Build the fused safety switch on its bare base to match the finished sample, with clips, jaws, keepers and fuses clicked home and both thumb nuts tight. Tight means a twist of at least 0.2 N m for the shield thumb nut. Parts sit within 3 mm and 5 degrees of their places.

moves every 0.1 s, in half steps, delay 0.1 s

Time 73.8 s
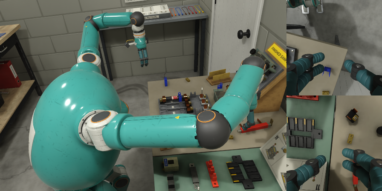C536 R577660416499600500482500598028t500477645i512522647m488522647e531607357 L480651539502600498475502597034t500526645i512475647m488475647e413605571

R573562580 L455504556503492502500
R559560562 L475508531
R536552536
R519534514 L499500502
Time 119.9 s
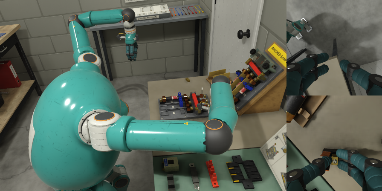C536 R553686427493599489554513583007t500488645i512511646m488512646e535622362 L469651553500600500534500594019t500518645i512482647m488483647e397601566

R498484503500496500500
R493466507500490500500
R478458521500472500500
R461460533500452500500e502474524
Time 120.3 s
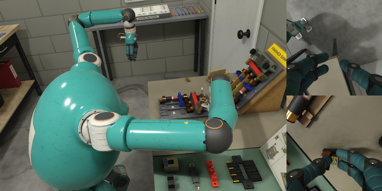C536 R553684427493599489552513584006t500488645i512511646m488512646e535620362 L469651552500600500534500594019t500518645i512482647m488483647e397601566

R448466544500438500500
R444474551500430500500
R441484551499426502500
R441486551502424501500
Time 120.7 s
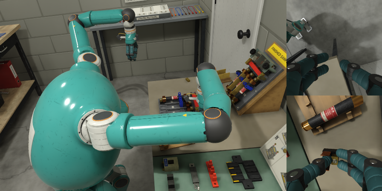C536 R544676434498599487518513597006t500488645i512511646m488512646e536616369 L469651553500600500534500594019t500518645i512482647m488483647e397600566

R441490551502426501500
R441492551502426501500e504494550
R441494551502426501500e501492553
R439498550500426500500
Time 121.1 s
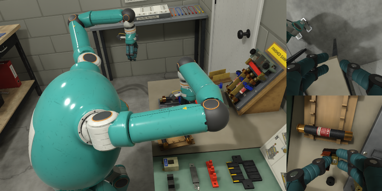C536 R532674445505599488463513592006t500488645i512511646m488512646e537616379 L469651552500600500534500594019t500518645i512482647m488483647e397601566

R441498551502426501500
R442502549500426503500
R442504549502426501500
R441506551502426501500
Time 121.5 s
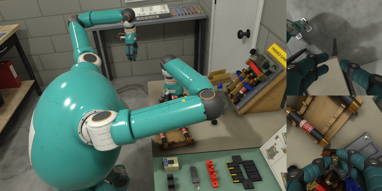C536 R517673457511599494416512553006t500488645i512511646m488512646e536616391 L469651553500600500534500594019t500518645i512482647m488483647e397601566

R444510546500430500500
R452512539500438500500e490506547
R466516530502456501500e493504530
R479516519502472501500
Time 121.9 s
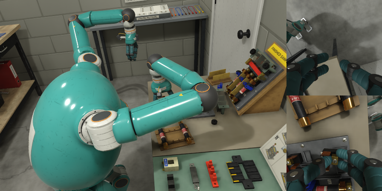C536 R505675467513599500401513504006t500488645i512511646m488512646e535618402 L469651553500600500534500594019t500518645i512482647m488483647e397601566

R490510507
R496504502500496500500
R500500500
hold
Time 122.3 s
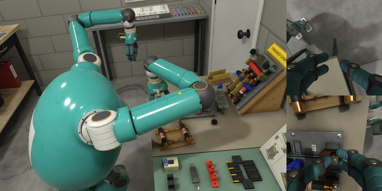C536 R502677470512599502401512491006t500488645i512511646m488512646e534619405 L469651553500600500534500594019t500518645i512482647m488483647e397600566

hold
hold
R501512496
R502524494
R502524494
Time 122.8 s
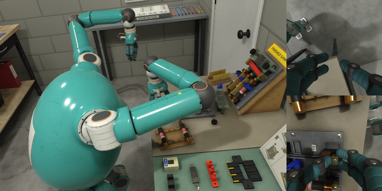C536 R502678470512599502401512491006t500488645i512511646m488512646e534619404 L469651553500600500534500594019t500518645i512482647m488483647e397600566

R501514498
R500510500
R500508500
hold
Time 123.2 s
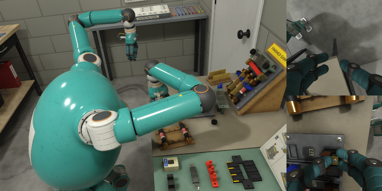C536 R503682469512599502401512492006t500488645i512511646m488512646e535622404 L469651553500600500534500594019t500518645i512482647m488483647e397600566

hold
hold
hold
R500508500t500507497i500496499m500492497
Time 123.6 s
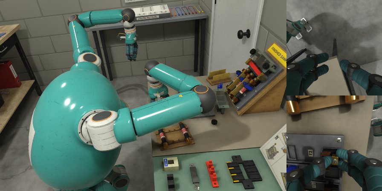C536 R502683469512599502401512492006t500488645i512511646m488512647e535622404 L469651553500600500534500594019t500518645i512482647m488483647e397600566

R502514501
R503518500
R503522500
R503526500i500494498m500493497
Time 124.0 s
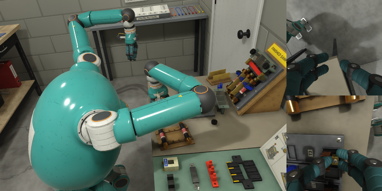C536 R502683469512599502401513492006t500488645i512511646m488512647e535622404 L469651552500600500534500594019t500518645i512482647m488483647e397600566

R503530500
R503532500
R504532501
hold
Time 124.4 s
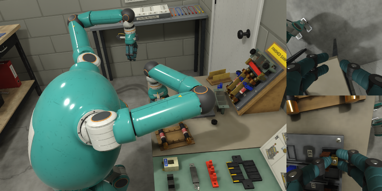C536 R502683469513599502401513492006t500488644i512511644m488511646e535623404 L469651552500600500534500594019t500518645i512482647m488483647e397600566

R503502502500500500500 L503502502
hold
hold
Rt500508497m500493498
hold
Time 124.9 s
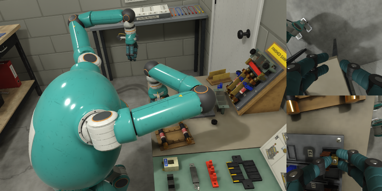C536 R502683469513599502401513491006t500488645i512511645m488512646e535622404 L469651552500600500534500594019t500518645i512482647m488483647e397601566

hold
R503504502502500501500
R504502501
hold
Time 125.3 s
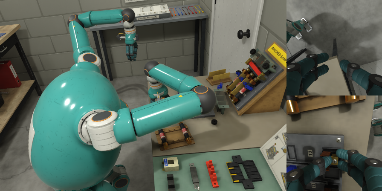C536 R502683469512599502401512492006t500488645i512511645m488512646e535622404 L469651552500600500534500594019t500518645i512482647m488483647e396600566

R502500501
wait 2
Rt500504498i500496499m500495498
Rt500501500i500499500m500499500
Rt500499500i500501500m500501500
Rt500498500i500503500m500503500
R502502501t500497500i500504500m500503500
hold
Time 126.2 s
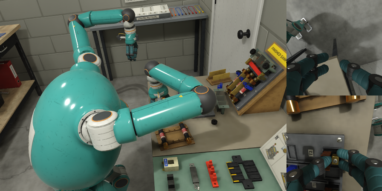C536 R503683469512599502401512492010t500486645i512513646m488515647e535622404 L469651553500600500534500594019t500518645i512482647m488483647e396600566

Rt500498500
hold
R500492500 L505500506
R500474500t500499500 L517500517
R504454495 L535504537
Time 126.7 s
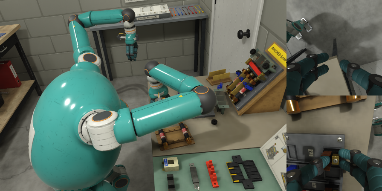C536 R503683469512599502401512492014t500484645i512515646m488516647e535622404 L470651553500600500534500594019t500518645i512482647m488483647e397601566

R509444484499506502500t500499500 L556514563
R519442464499514502500t500499500 L573524580
R534446433499526502500 L580532590
R544452406499534504500i500501500 L582534591
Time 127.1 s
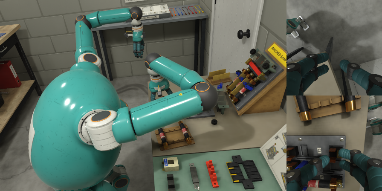C536 R505671465512599502401512496015t500483645i512516646m488516647e535616399 L481654565500600499534501594019t500518645i512482647m488483647e407604570

R545458390499538504500e500474377 L582538591
R544460384499540504500e488472370 L581540589
R543460383499542504500 L578544586
R541462382499544504500 L566544575
